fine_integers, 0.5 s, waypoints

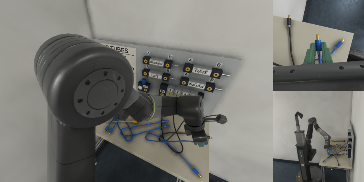R -258 -454 924, -40 -13 -91, -31 95 0, 13. Base. Head -63 37. Camera -132 -79 1417, 36 -71 -60, -89 -45 0
-25789,-45354,92433,4206,-26812,887,1345,0,0,0,-11005,6475

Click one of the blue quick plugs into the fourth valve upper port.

-22460,-51054,95195,11632,-24824,2572,43,-9,-58,4,-10981,6479
